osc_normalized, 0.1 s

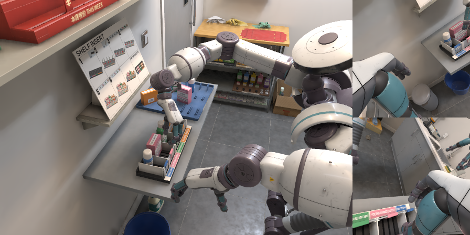R 672 148 164, 15 18 -97, -76 65 0, 51, tips 21 22 153, 30 94 154, 6 94 155. L 438 506 262, 0 0 -100, -100 0 0, 119, tips 22 14 152, 30 -130 154, 6 -130 154. Base. Camera 342 1014 972, 26 -75 -61, -95 -33 0

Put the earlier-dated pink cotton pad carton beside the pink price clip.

[-0.038, -0.084, 0.001, 0.000, 0.010, -0.112, 0.08, 0.000, -0.009, 0.000, 0.000, 0.006, 0.000, 0.000, 0.006, 0.000, 0.000, 0.000, 0.000, 0.000, 0.000, 0.000, -1.00, 0.000, 0.000, 0.000, 0.000, 0.000, 0.000, 0.000, 0.000, 0.000, 0.000, 0.000, 0.000]
